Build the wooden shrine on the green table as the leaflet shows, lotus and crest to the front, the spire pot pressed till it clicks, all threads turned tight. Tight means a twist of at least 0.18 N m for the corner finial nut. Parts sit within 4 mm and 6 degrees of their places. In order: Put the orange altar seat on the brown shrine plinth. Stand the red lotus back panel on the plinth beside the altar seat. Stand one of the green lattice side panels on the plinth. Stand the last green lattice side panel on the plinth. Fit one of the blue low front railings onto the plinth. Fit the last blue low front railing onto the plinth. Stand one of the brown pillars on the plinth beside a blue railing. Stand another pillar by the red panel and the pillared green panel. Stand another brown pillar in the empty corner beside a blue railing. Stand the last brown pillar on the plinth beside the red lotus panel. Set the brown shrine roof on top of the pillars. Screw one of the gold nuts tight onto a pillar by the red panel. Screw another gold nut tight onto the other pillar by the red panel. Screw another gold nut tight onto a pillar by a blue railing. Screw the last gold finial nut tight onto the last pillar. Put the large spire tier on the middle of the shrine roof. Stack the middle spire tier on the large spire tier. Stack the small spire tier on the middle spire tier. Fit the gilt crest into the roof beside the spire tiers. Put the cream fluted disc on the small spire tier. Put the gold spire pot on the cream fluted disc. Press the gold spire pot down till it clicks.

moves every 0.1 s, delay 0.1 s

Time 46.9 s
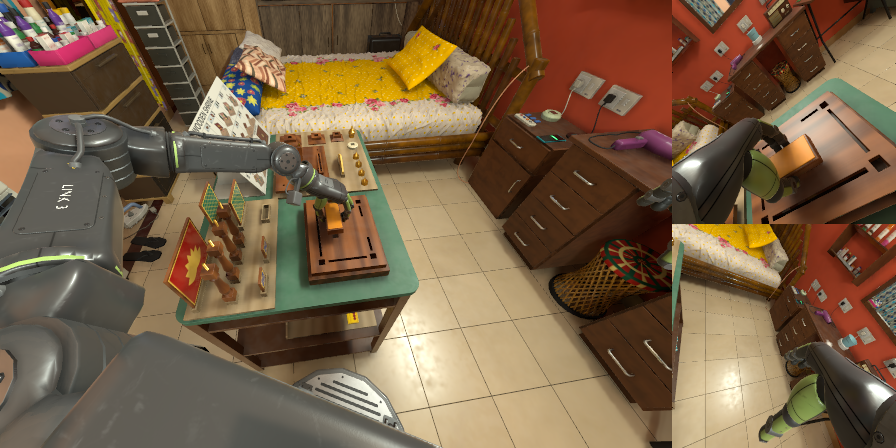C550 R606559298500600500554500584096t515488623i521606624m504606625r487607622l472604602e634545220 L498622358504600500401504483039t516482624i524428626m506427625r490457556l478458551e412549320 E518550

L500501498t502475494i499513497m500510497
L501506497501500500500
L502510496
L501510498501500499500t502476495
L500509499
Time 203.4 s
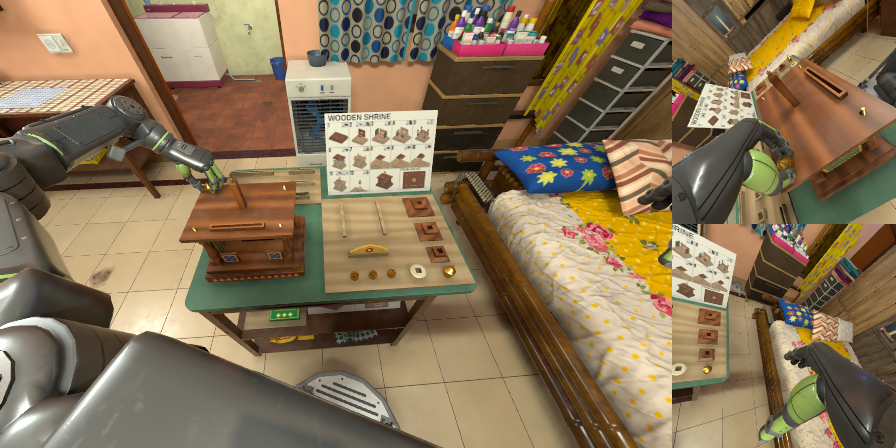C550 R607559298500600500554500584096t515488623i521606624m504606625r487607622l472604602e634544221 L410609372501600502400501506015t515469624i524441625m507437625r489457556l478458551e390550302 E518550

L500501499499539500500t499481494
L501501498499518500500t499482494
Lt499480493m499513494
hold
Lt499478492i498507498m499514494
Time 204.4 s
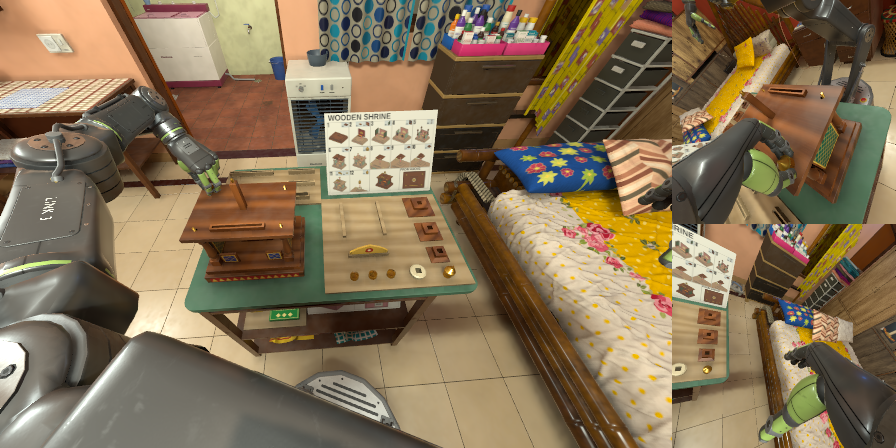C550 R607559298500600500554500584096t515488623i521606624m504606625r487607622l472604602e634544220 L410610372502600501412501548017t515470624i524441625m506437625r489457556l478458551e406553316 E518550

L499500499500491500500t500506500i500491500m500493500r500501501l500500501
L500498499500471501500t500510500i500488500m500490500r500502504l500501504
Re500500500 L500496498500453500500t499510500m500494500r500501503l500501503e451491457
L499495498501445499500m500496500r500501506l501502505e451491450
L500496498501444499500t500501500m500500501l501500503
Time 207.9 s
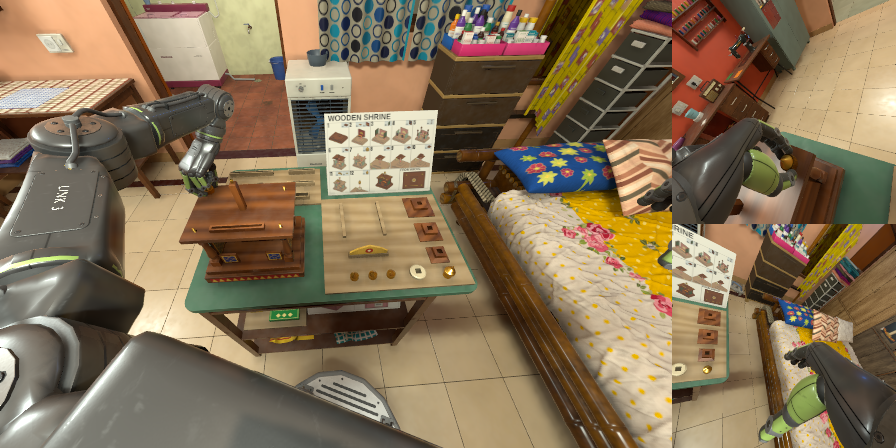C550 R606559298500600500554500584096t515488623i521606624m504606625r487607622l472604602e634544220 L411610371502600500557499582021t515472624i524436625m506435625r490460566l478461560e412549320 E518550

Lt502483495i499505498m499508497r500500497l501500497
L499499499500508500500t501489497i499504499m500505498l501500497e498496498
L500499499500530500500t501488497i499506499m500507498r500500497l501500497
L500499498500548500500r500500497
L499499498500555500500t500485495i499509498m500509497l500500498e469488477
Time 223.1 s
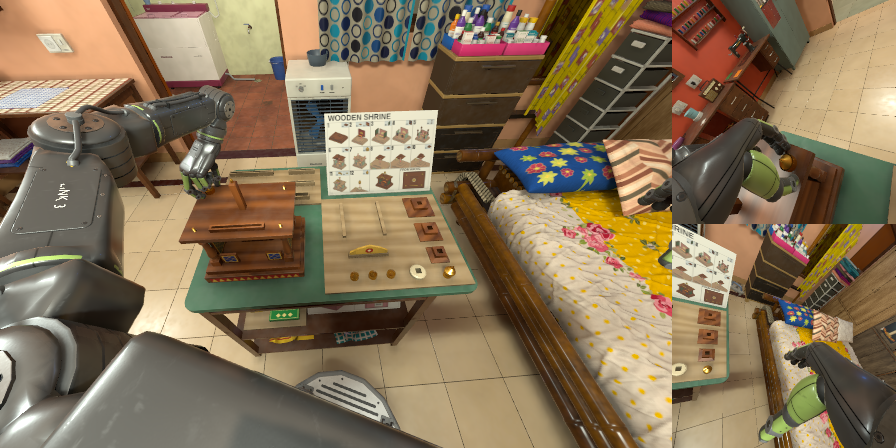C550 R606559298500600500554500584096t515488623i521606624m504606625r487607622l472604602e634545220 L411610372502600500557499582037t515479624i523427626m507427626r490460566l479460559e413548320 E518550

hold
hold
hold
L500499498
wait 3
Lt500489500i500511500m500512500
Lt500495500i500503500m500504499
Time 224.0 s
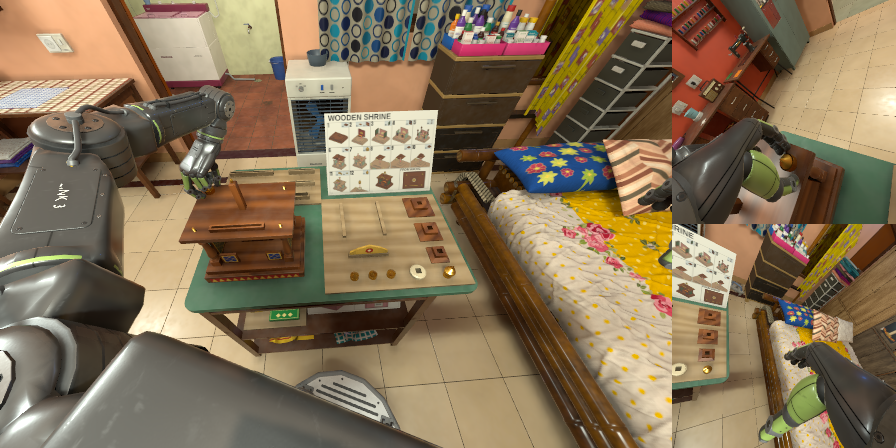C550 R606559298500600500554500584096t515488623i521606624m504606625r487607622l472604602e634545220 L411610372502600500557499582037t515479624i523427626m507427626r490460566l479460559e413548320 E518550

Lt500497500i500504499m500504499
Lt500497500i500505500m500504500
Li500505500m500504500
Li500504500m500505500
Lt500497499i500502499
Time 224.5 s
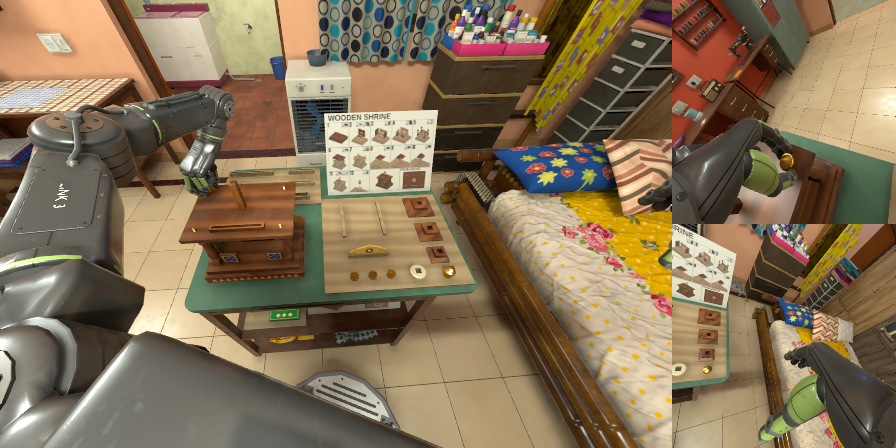C550 R606559298500600500554500584096t515488623i521606624m504606625r487607622l472604602e634545220 L411610372502600500557499582020t515472624i524436625m507437626r490460566l479460559e413548320 E518550

Lt501487496i499507498m499506497r500500498l500500499
Lt502478492i499511496m499510495r500500497l500500497
Lt502475491i498512496m499512495
L500498499500512500500i498513496r500500497
L500498499500535500500r500500497l501499498
L500498498500551500500t502480493i498511496m500509496l501499498
L500499498500556500500t502483495i499510497m500507497r500500497l501499498e468491477
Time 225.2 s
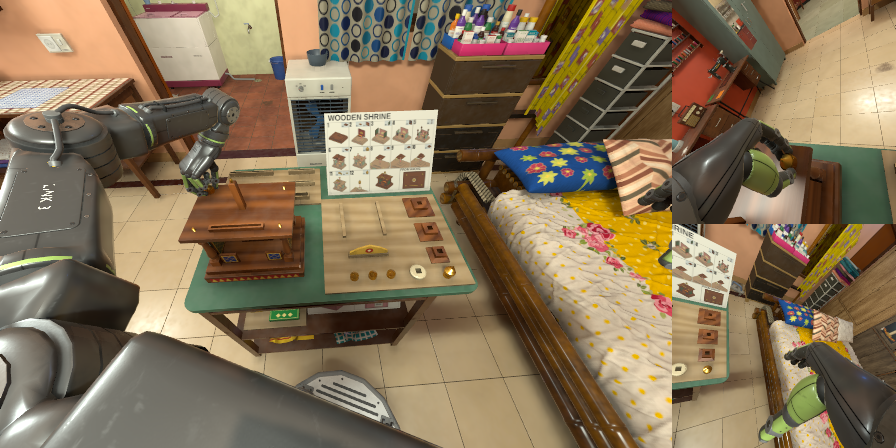C550 R606559297500600500554500584096t515488623i521606624m504606625r487607622l472604602e634545220 L411610372502600499581499559017t515469624i524437625m506438625r490460561l479460555e409546318 E518550

L500499499500556499500t502480493i499511496m500508496l500500498
L501499499500556499500t502478492i498512496m499510496r500499497l500500498
L501499499500556500500t502476492i498513496l500500498e465501465
L501499499500557500500
L501499498500556500500r499499498l500499499
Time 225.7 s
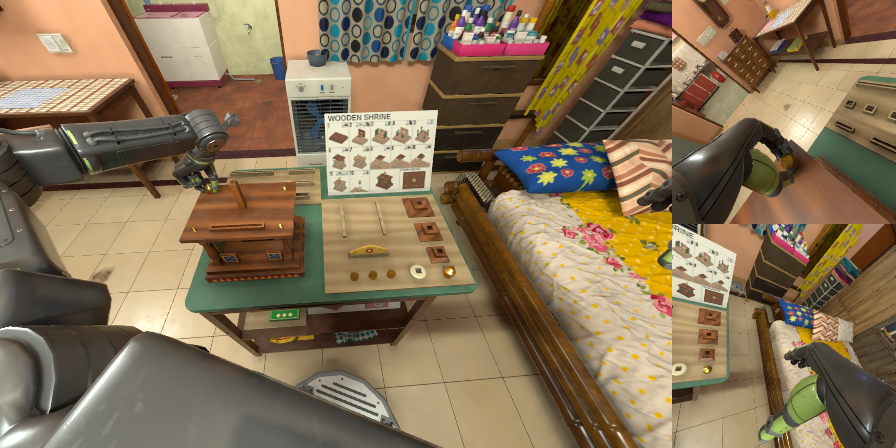C550 R607559298500600500554500584096t515488623i521606624m504606625r487607622l472604602e634545220 L411610372502600499591498459017t515469624i524437625m506438625r491459558l479459552e391544303 E518550

L500499498500557499500t502478492
L500499499500554499500t502480493i498513496m500509496r499499499l500499499
L500499499501549500500t501482494i498512496m500508497r500498499
L500499499500544500500t501484495i498511497m500507497
L500500499500541499500i498510497
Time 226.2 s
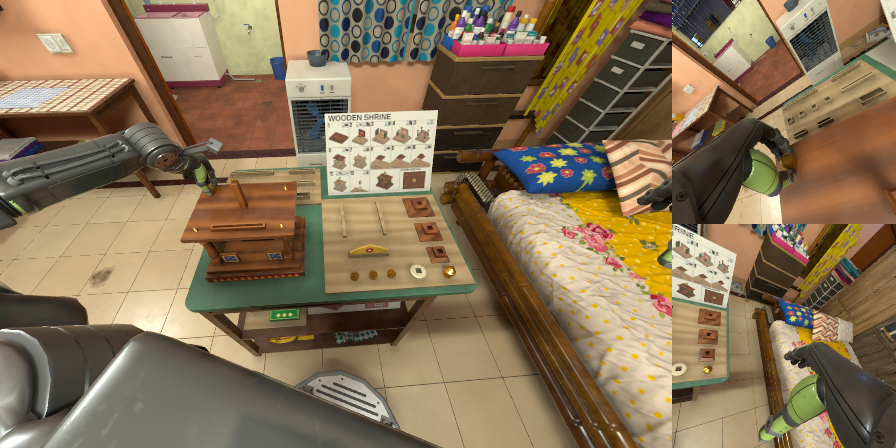C550 R607559298500600500554500584096t515488623i521606624m504606625r487607622l472604602e634545221 L411610372501600499525499403017t515469624i524437626m506438625r490458556l478458551e378551283 E518550

L500499499500538499500t501485495m500506497
L500499499500536500500t501485495
L500500499500537500500
L500499499500538500500t501482494i498511496m500507497
L500499498500538500500t502478492i498513495m500509496
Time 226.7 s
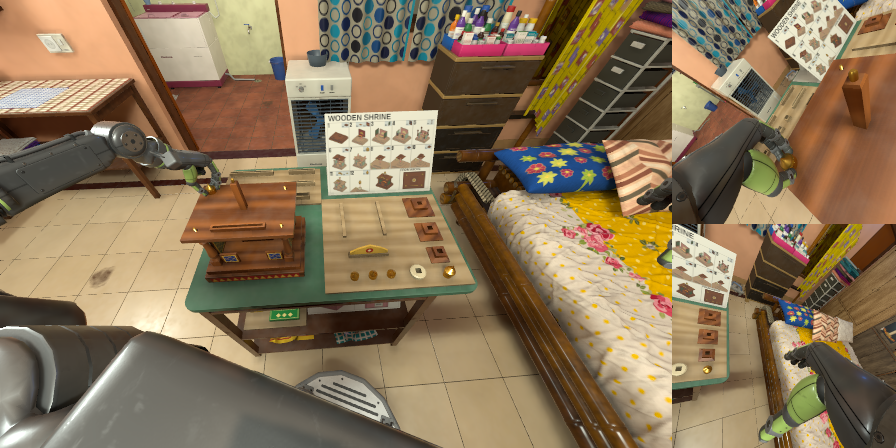C550 R607559298500600500554500584096t515488623i521606624m504606625r487607622l472604602e634545221 L410610372502600499450500413017t515470624i524437626m506438625r490457556l478458551e377552281 E518550

L501499499501541500500t502477491
L501499499501546499500t502476491
L502499499500549499500i498514495
L502499499500553500500
L501499499500555501500
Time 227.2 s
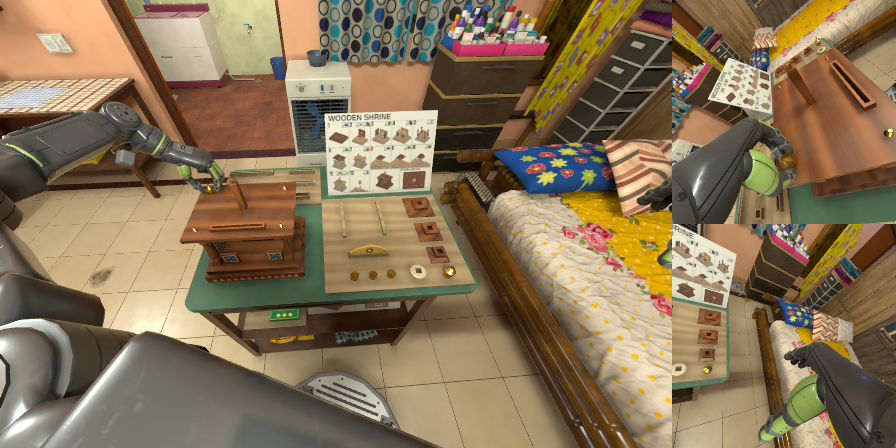C550 R607559298500600500554500584096t515488623i521606624m504606625r487607622l472604602e634545220 L411610373502600500403502477016t515469624i524437625m506439624r490457556l478458551e385550295 E518550

L501499499500555500500
L501498498500546500500
L502498497500527500500
L501498497500510501500t501478492
Lm500508497
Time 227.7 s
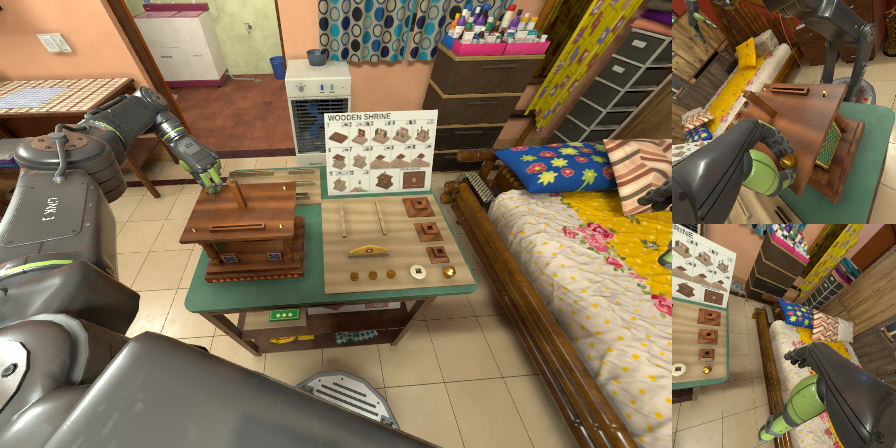C550 R606559297500600500554500584096t515488623i521606624m504606625r487607622l472604602e634545220 L411610372503600501413502549016t515469624i524437625m506439624r490457556l478458551e406553316 E518550

Lt501485496i498510497m500505499
Lt501484495m500506498
Lt501487496i498509497m500505498
L501498499500499500500t500494498i499504499m500502499
L500498499500498500500t500500499i500499500m500499500
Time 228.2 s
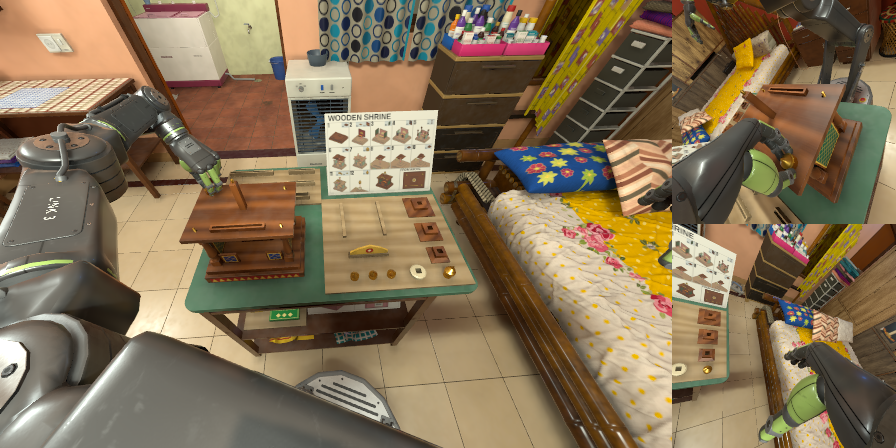C550 R607559298500600500554500584096t515488623i521606624m504606625r487607622l472604602e634545220 L411610372502600501413501549017t515470624i524437625m506438625r490457556l478458551e407553317 E518550

L500498499500498500500t500502500i500497500m500497500
L500498498500496501500t500504500i500495500m500495500
Re500501501 L500498498500480501500t500509501i500491500m500490500r500502504l500501503e477492484
L499497498500461500500i500493500
L498497497500448499500t501505500m500495500r500502507l501502506
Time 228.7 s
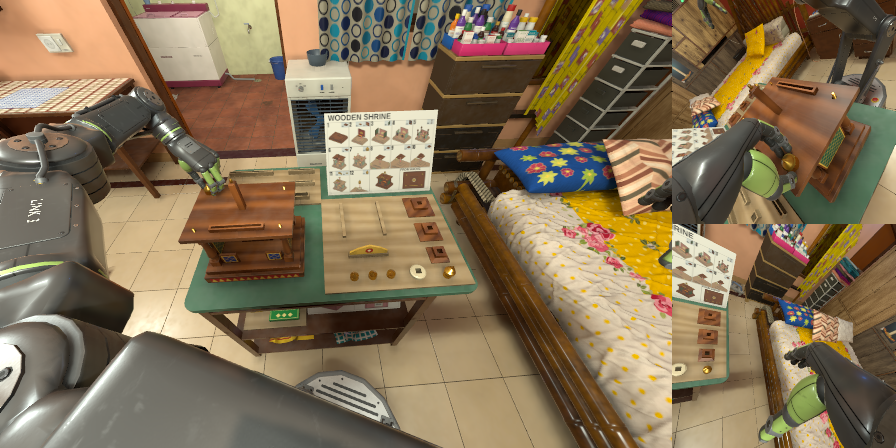C550 R606559297500600500554500584096t515488623i521606624m504606625r487607622l472604602e634545220 L411610372500600500404500530032t514477624i524430625m506430625r490458558l478459552e403552314 E518550

L499496498501444499500t501501500r500500504l500501503
L500497499501446500500r500500504l500500503
L501497499501450500500r500500502l500500502
L501498499501453500500r500500502
L501498499502458499500r500500502
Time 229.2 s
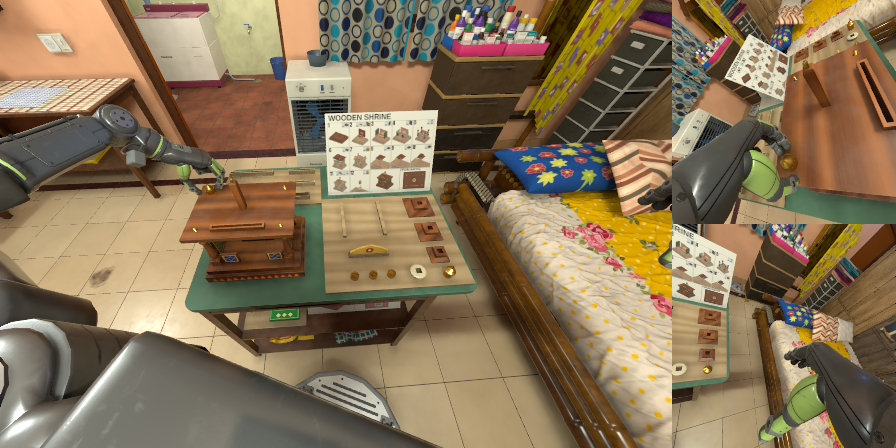C550 R607559298500600500554500584096t515488623i521606624m504606625r487607622l472604602e634545221 L410609372501600499421500439037t515480624i524427625m506427625r490459564l478460558e382551290 E518550

L501498499502461499500l500500501
L501497499501462500500r500501501
L501498499500462500500
L500499499500462500500l501501501
L500499499500461500500
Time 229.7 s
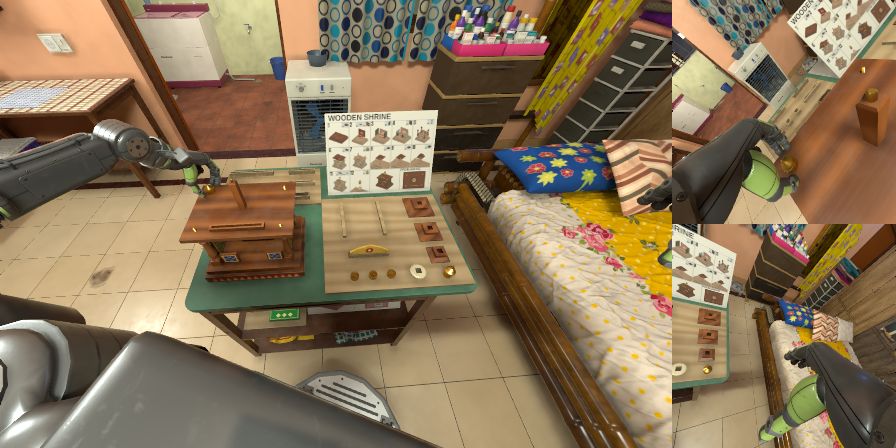C550 R607559298500600500554500584096t515488623i521606624m504606625r487607622l472604602e634545221 L410609372501600499474500404037t515480624i524427625m506427625r490460566l478460559e377553279 E518550

L501498500501458500500
L501498500501455500500e509494520
L500498500500451500500
Re499499499 L499499499500447500500e521488538
L499500499500444501500
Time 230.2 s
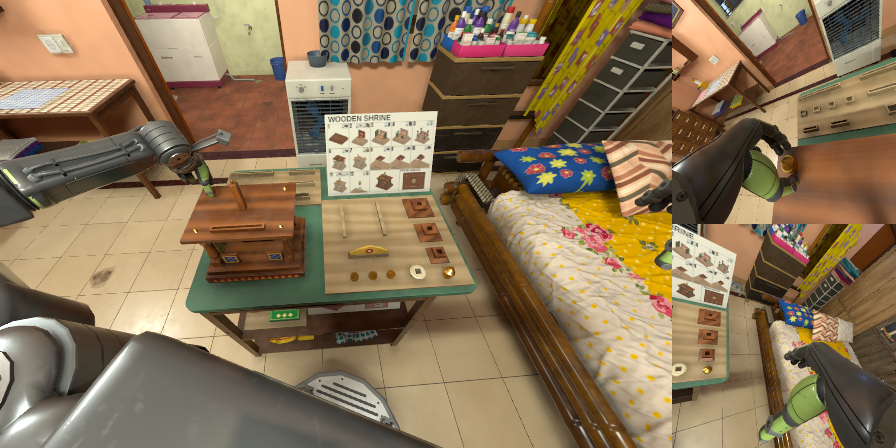C550 R607560298500600500554500584096t515488623i521606624m504606625r487607622l472604602e634545220 L411610372503600499559498419037t515480624i524427625m506427625r490460566l479461560e380552287 E518550

L499497500500443501500
L500499498499442500500e537492544
L500499498499443500500
L500499498499443500500
L500500498499443500500
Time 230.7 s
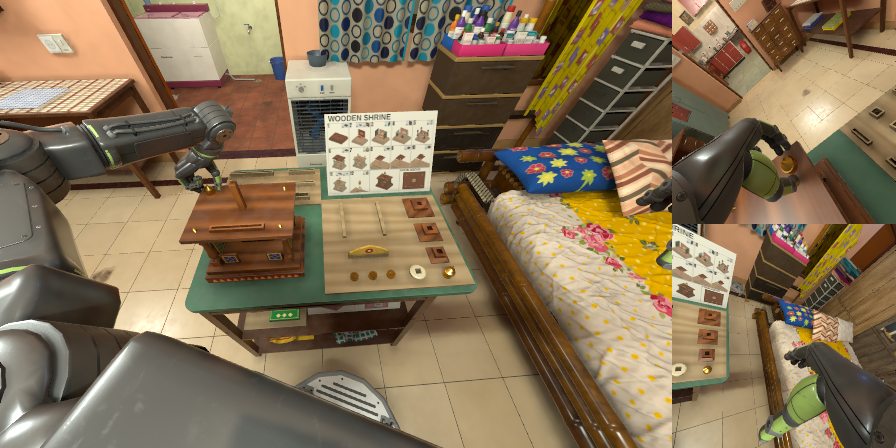C550 R606560298500600500554500584096t515488623i521606624m504606625r487607622l472604602e634544220 L410610372502600501600498509037t515480624i524427625m506427625r490460566l479461560e395547307 E518550

L500501498499443500500e537504527
L500502498499445500500e537500523
L500499499500462500500
L500498499500485500500
hold
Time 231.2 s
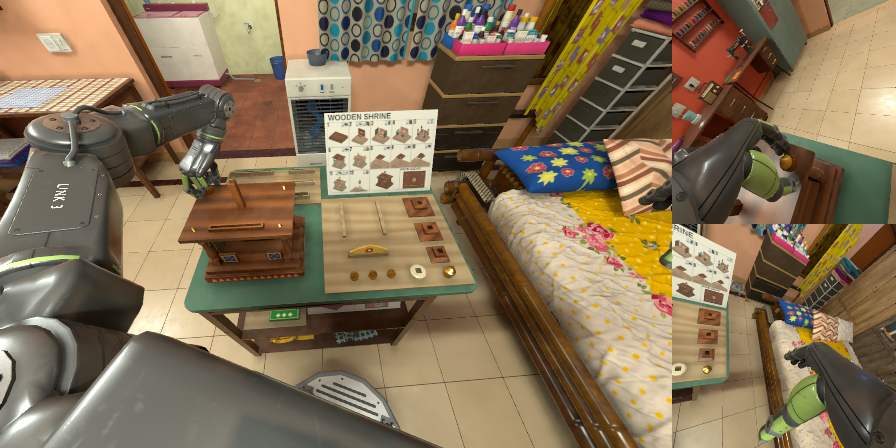C550 R606559297500600500554500584096t515488623i521606624m504606625r487607622l472604602e634544220 L411610372502600500557499582037t515479624i524427625m506427625r490460566l479461560e412548320 E518550

hold
Lt500496500i500503500m500503500
Lt500493500i500506500m500506500
Lt500491498i499504499m500504499r500500499l500500499
Lt500496500i500505500m500505500r500500501l500499500
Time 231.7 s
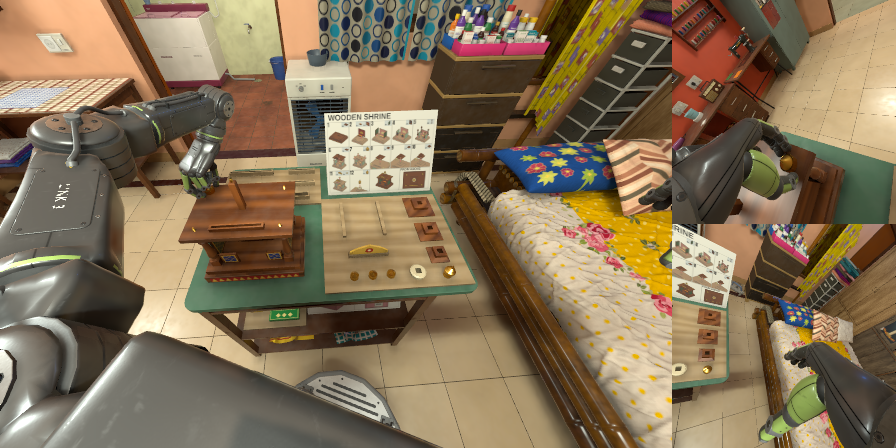C550 R607559298500600500554500584096t515488623i521606624m504606625r487607622l472604602e634544220 L411610372502600500557499582029t515475624i524431625m506431625r490460566l479461560e413548320 E518550

Lt500497500i500504500m500505500r500500501l500500501
Lt500499501l500500501
Lt500497500i500504500m500504500
Lt500496499i499502499m500502499r500500499l500500499
Lt501489497i499505499m500505498r500500497l500500497
Lt502482494i499507497m500507496l501500497
L500498499500501500500i499508498r500500497
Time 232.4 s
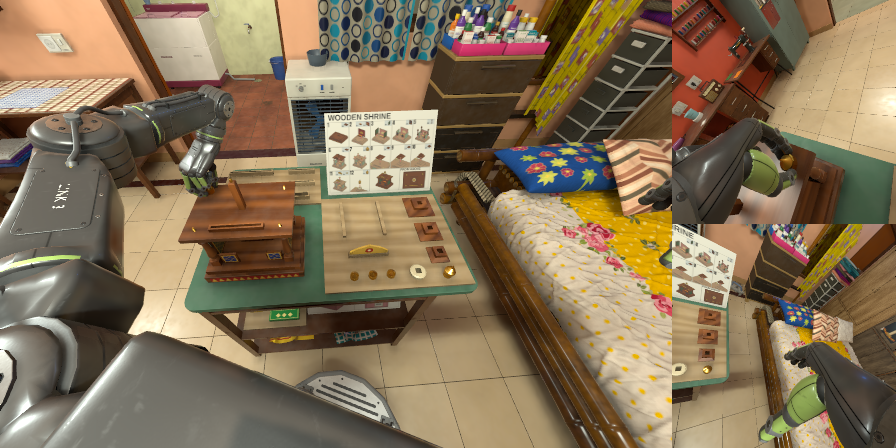C550 R606559298500600500554500584096t515488623i521606624m504606625r487607622l472604602e634544220 L411610372502600500557499582019t515471624i524436625m506437625r490460566l479461559e413548320 E518550

L500498499500518500500t502482495i499509498m499509497r500500497l501499497
L500498499501541500500i498510497r500500497e478487486
L500498498501553500500t501481494i498511497m499510497r500500497
L500499498500557500500t501479492i498512496m500510496r500500497l500500498
L500499498500557500500t500477491m500510495l500500498
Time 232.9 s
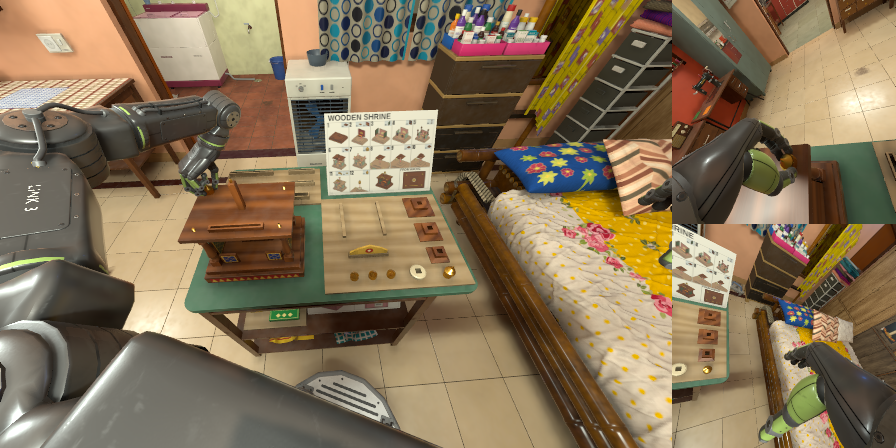C550 R606559297500600500554500584096t515488623i521606624m504606625r487607622l472604602e634544220 L411610371502600500589498545017t517469624i524436625m505438625r490460561l479460555e405545315 E518550

L501499499500557500500i498512496r500499497l500500498
L501499499500557499500l500499498e466504465
L501499498500556499500
L501499498500556500500r499499499
L501499499500557500500
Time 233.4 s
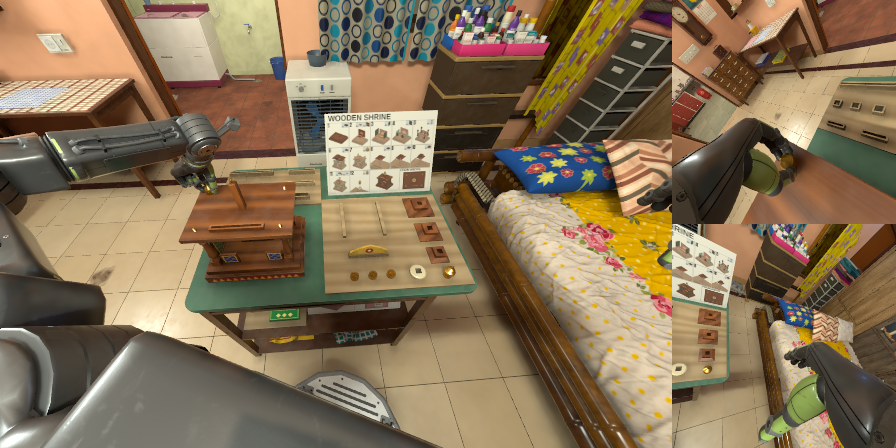C550 R607559298500600500554500584096t515488623i521606624m504606625r487607622l472604602e634544220 L411611371502600499583498445016t517468624i524437625m505438625r491459557l479459552e386546297 E518550

L500499499500552499500
L500499499500547499500t499479492m501511496r500499499l500499499
L500500499500544499500
L500500499500540499500
L500500499500537500500
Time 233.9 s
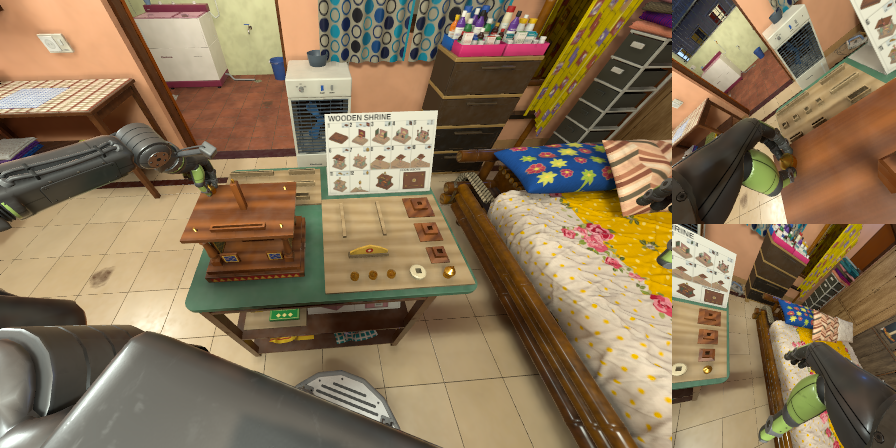C550 R607559298500600500554500584096t515488623i521606624m504606625r487607622l472604602e634544220 L411610372501600499505499400016t516468624i524437625m506437625r490458556l478458551e377552280 E518550

L500500499500537500500
L500500499500538500500
L500500499500538500500
L500499499500539500500
L500499499499542500500
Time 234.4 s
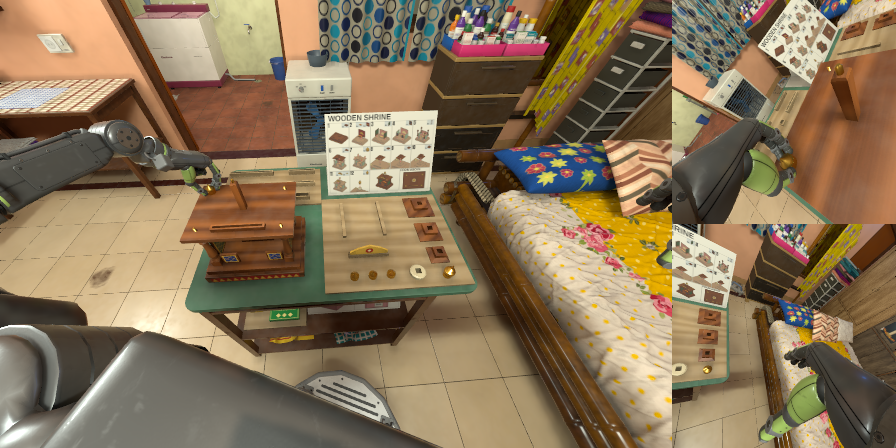C550 R607559298500600500554500584096t515488623i521606624m504606625r487607622l472604602e634544220 L410610372501600500440501420017t515468624i524437625m506437625r490458556l478458551e378552282 E518550

L501499499500546500500
L502499499500551500500t500480492r500499500
L501499499500554500500
L501499499500556500500
L501499499500556500500t500478492
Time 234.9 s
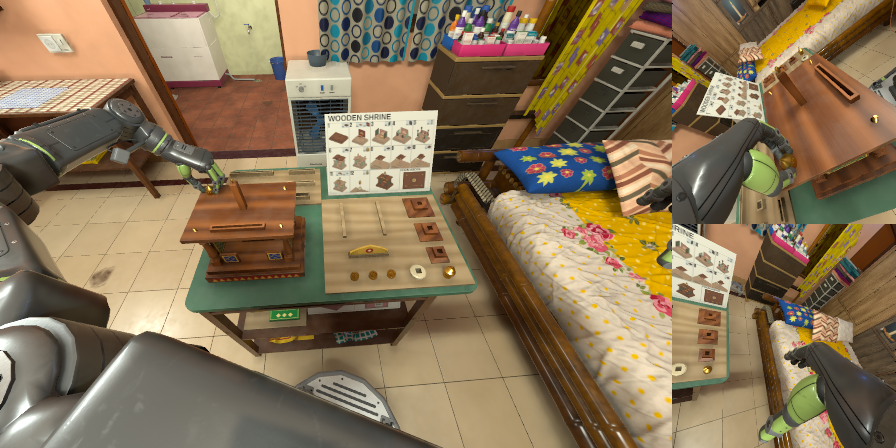C550 R607559298500600500554500584096t515488623i521606624m504606625r487607622l472604602e634544220 L411610372501600501401501483017t515469624i524437625m506437625r490458556l478458551e390551302 E518550

L501499498499541501500
L502498498499519501500
hold
L500498497500501501500
hold
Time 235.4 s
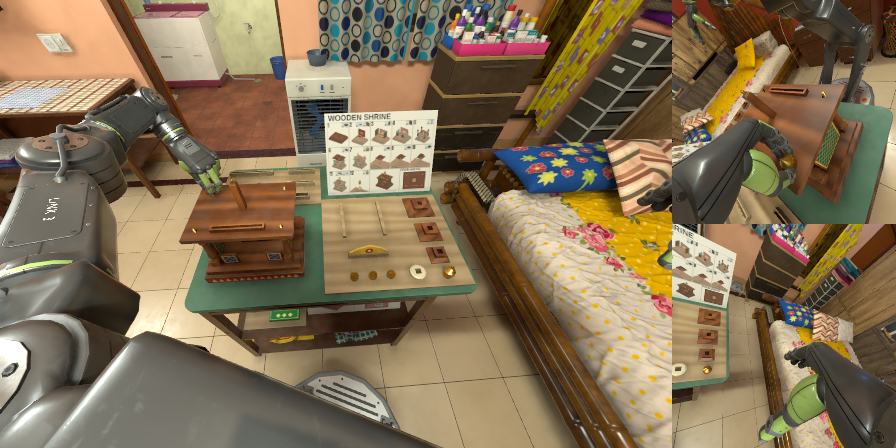C550 R606559297500600500554500584096t515488623i521606624m504606625r487607622l472604602e634544219 L411610372503600501413502549017t515469624i524437625m506438625r490457556l478458551e407553316 E518550

Lt499479493m500510496
L501499499t499484495i498508497m500508497
L501499499500499501500t500494499i499503499m500503499
L500498498500498501500t501501500i500499500m500499500
L500498498500497500500t501503500i500496500m500496500
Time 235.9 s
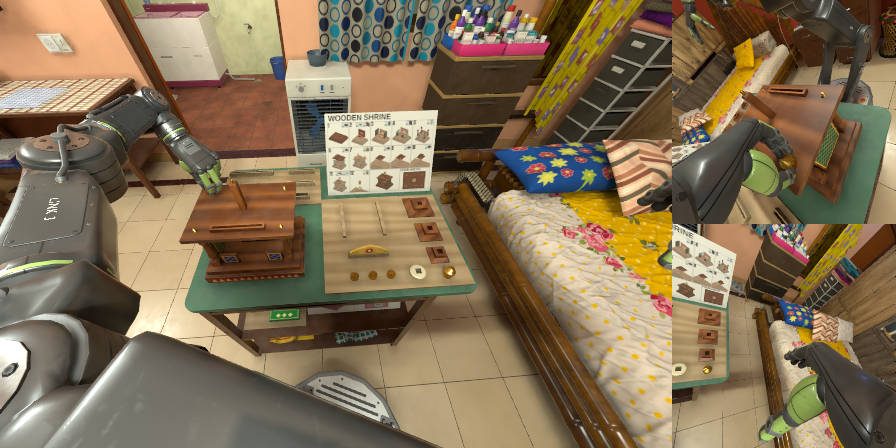C550 R607559298500600500554500584096t515488623i521606624m504606625r487607622l472604602e634544220 L411610372502600501413501549018t515470624i524437625m506438625r490457556l478458551e407553317 E518550

L500499499500494500500t500504499i500495500m500494500e494496497
L499498499500476500500t500508500i500491500m500490500r500501502l500502504
L499496498501456500500t500508500i500493500m500493500r500502506l500501503
L498496497501445500500t500504500r500501504l501502506e447493448
L499496498501444499500t500501500r500501503l500500503
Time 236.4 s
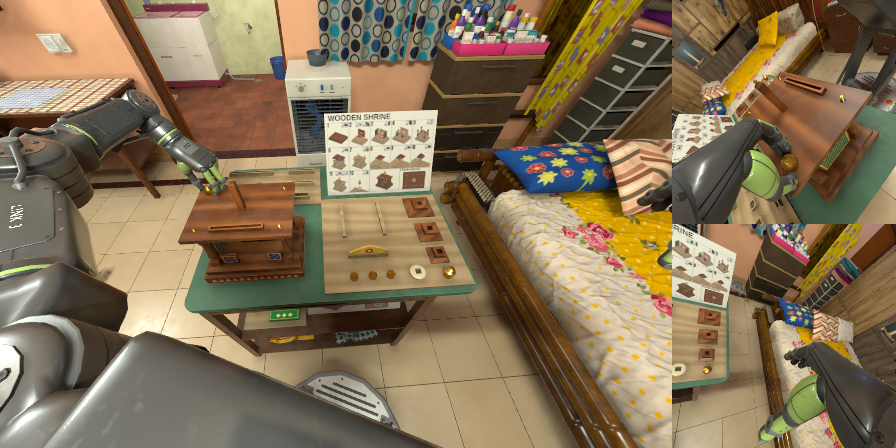C550 R606560297500600500554500584096t515488623i521606624m504606625r487607622l472604602e633544219 L410610372501600500401501516035t515478624i524428625m506428625r490458559l478459553e395551307 E518550

L501498499501447499500r500500502l500500503
L501498499501450500500l500500502
L501498500501454500500r500500502
L501497500501459499500r500500502
L501498499501461499500r500500502l500500501
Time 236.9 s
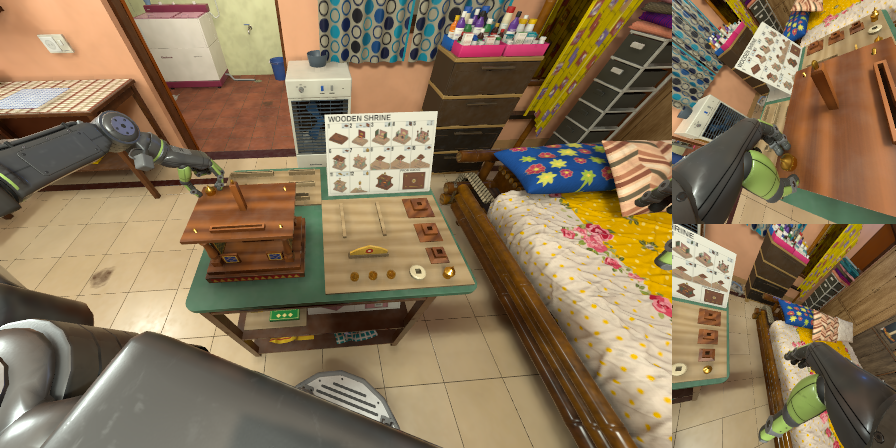C550 R607560298500600500554500584096t515488623i521606624m504606625r487607622l472604602e634545220 L410610372501600499429500429037t515479624i524427625m506427625r490459563l478460558e379552285 E518550

L500498498501462500500r500500502
L501498498501462500500
L501498499501462500500r500501501l501501501
L500498500500460500500
L500498500500457500500
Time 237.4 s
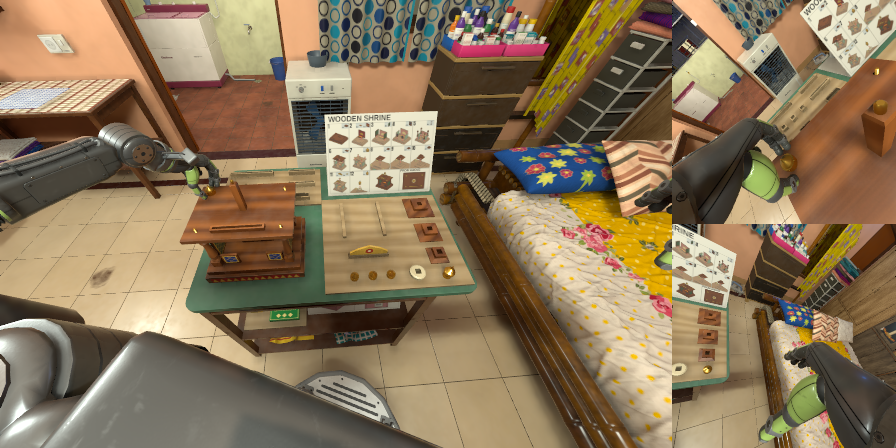C550 R607560298500600500554500584096t515488623i521606624m504606625r487607622l472604602e634545220 L410610372502600499491500400037t515479624i524427625m506427625r490459565l478460559e376553279 E518550

L500499500500454500500
Re499500500 L500499500500449501500e516493532
L500499499500445501500
L499497500500443501500e529487543
L499499499499443500500
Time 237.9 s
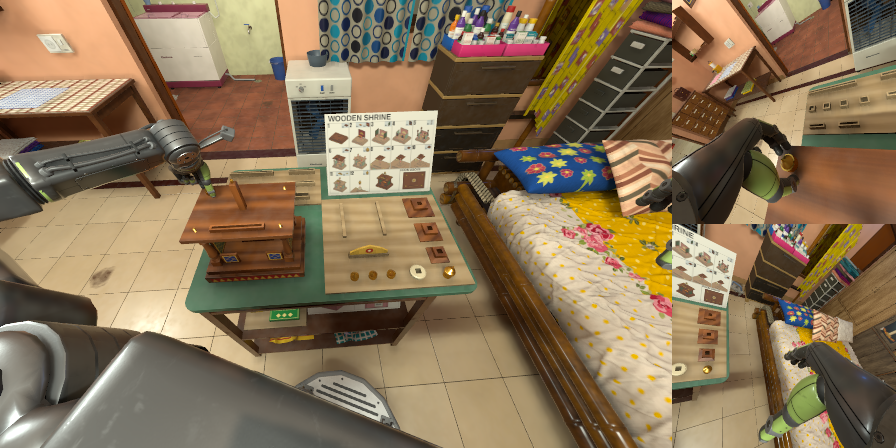C550 R607560298500600500554500584096t515488623i521606624m504606625r487607622l472604602e634544220 L410610372502600500571498430037t515479624i524427625m506427625r490460566l479461560e383550292 E518550

L499498499499443501500
L500499498499443501500
L501499498499443500500e537500533
L501500498499444500500
L500501498499444500500e536502525
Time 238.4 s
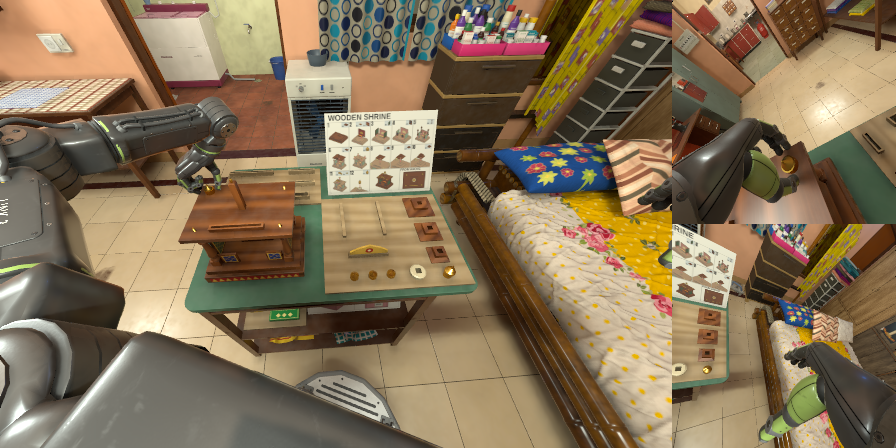C550 R607559298500600500554500584096t515488623i521606624m504606625r487607622l472604602e634544220 L410610371502600500599498516037t515479624i524427625m506427625r490460566l479461560e400547312 E518550

L500502498499449500500e534499520
L500498499500469500500
hold
hold
hold
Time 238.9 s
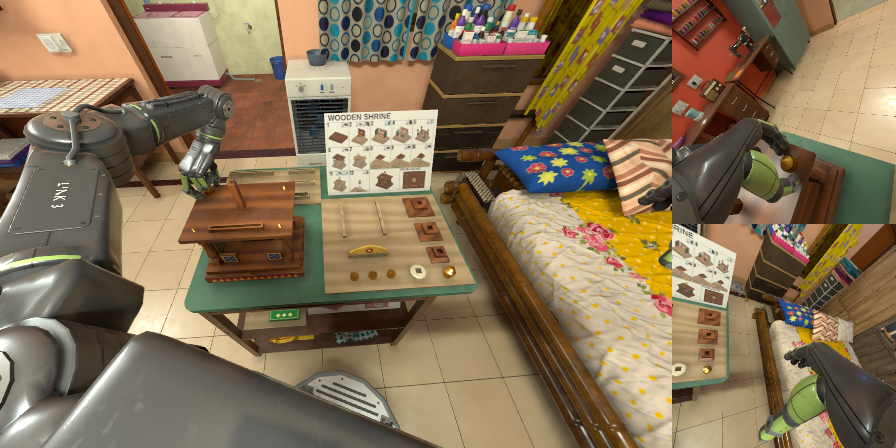C550 R606559297500600500554500584096t515488623i521606624m504606625r487607622l472604602e634544219 L411610371502600500557499582037t515479624i524427625m506427625r490460566l479461560e412547320 E518550

Lt500494500i500506500m500507500
Lt500489500i500511500m500511500
hold
Lt500496500i500501500m500501500
Lt500492498i499501499m500502498r500499498l500500498
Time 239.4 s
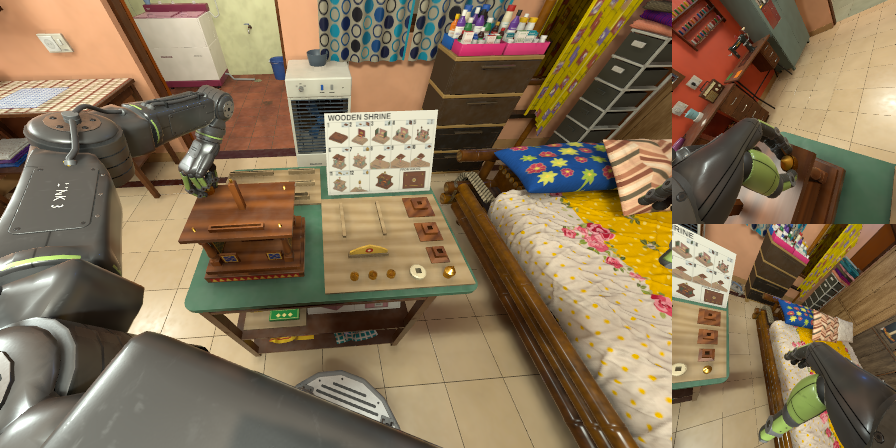C550 R607559298500600500554500584096t515488623i521606624m504606625r487607622l472604602e634544220 L411610371502600500557499582021t515472624i524436625m506436625r490460566l479461560e412547320 E518550

Lt501485495i499504498m500505497r500500497
L499499499501505500500i499506498m500507497l501500497
L499499499501524500500t501485495i499508498m500509497r500500497
L500499499500543500500t501486496r500500497l501499497e479488486
L501499498500552500500r500500497
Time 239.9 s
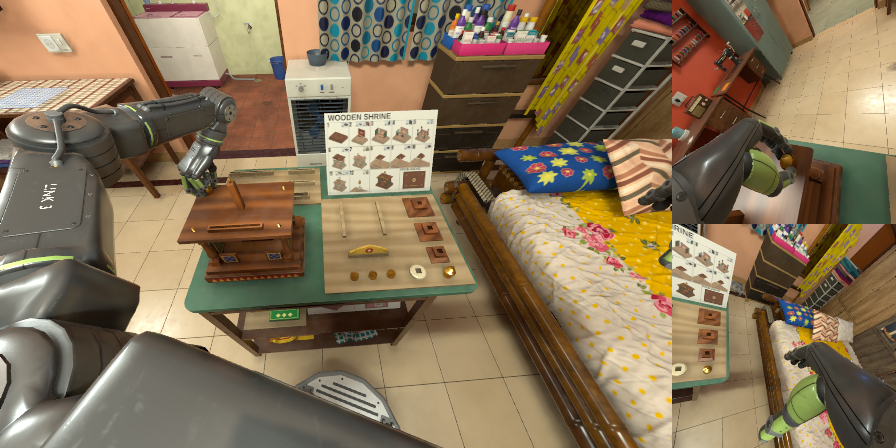C550 R606559297500600500554500584096t515488623i521606624m504606625r487607622l472604602e634544219 L410610371502600500569498572018t516468623i524435624m506436624r490460563l479461557e410546318 E518550

L500499498500554500500r500500497l500500498
L500499499500553500500m500507497r500500497l500500498
L501499499500553500500
L501499499500553500500e468503467
L501499499500553500500t499485495r499499499l500499498
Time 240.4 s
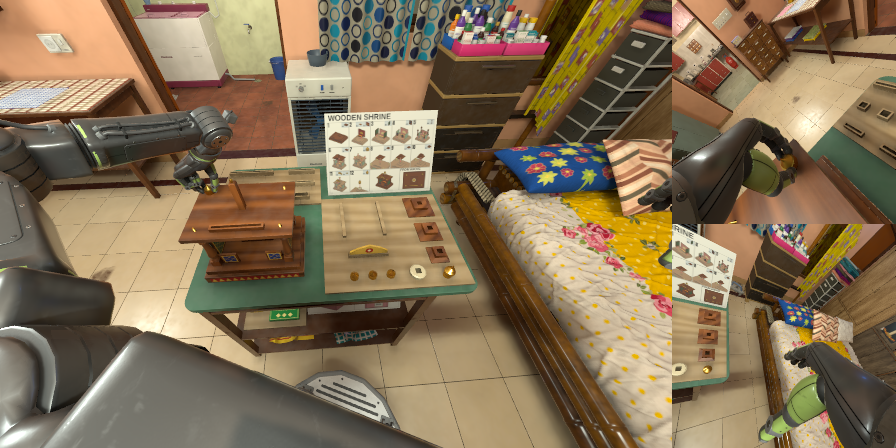C550 R607559298500600500554500584096t515488623i521606624m504606625r487607622l472604602e634544220 L411610371502600499599498483017t516469624i524436625m506437624r491460558l479460553e394544305 E518550

L501499499500553499500
L501499499500553499500
L500499499500551499500r500499499l500499499
L501499499501550499500
L501499499501545499500
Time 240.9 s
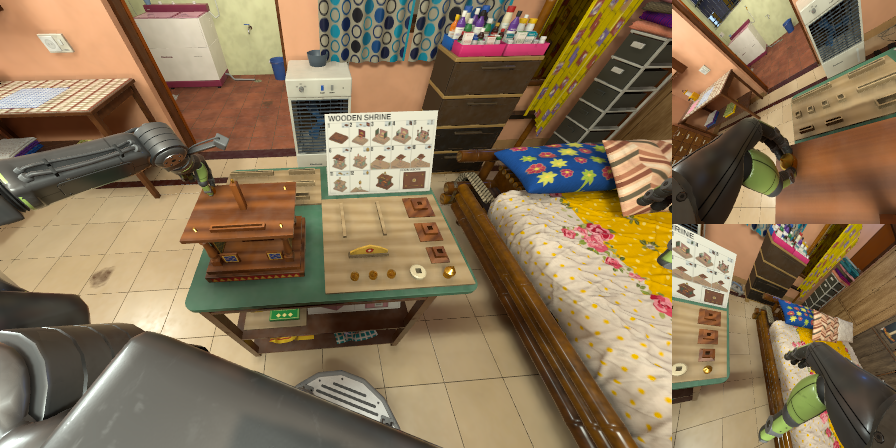C550 R607559298500600500554500584096t515488623i521606624m504606625r487607622l472604602e634544220 L411610372502600499533498406017t516469623i524436625m506437624r490459557l478459551e379550285 E518550

L501499499500541500500r500498499
L501499499500539500500
L501499499500538500500
L501499499500537500500
L500499499500538500500t498486496i499504499
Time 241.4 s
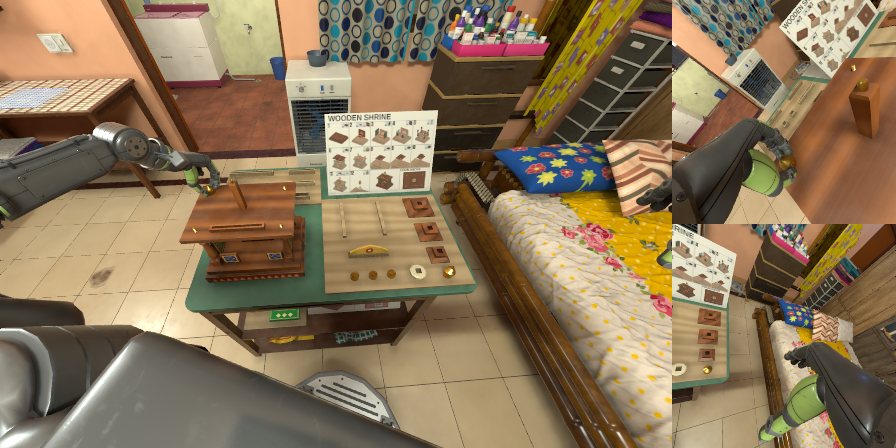C550 R607559298500600500554500584096t515488623i521606624m504606625r487607622l472604602e634544220 L410610372501600499461500408017t517469623i523438624m506436624r490457556l478458551e377553279 E518550

L500499499500540500500t497487496
L501499500501541499500t497486495
L502498500501531499500
L502498500501515499500
L502498499500505500500
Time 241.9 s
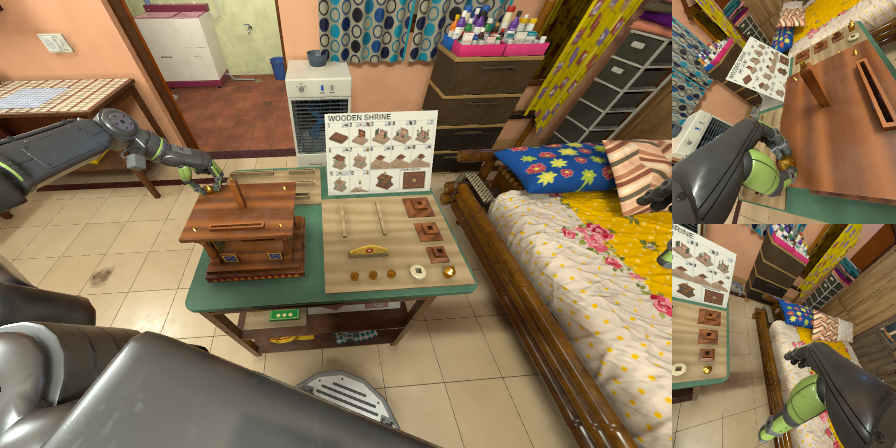C550 R607559298500600500554500584096t515488623i521606624m504606625r487607622l472604602e634544220 L411610372502600501415502448017t518469623i523438624m506437624r490457556l478458551e381550289 E518550

hold
Lt494486496i500504499
L501499499500503500500t494484494i500505498m500508497
L500499499500516500500t494482494m500509497
L499499499500529501500
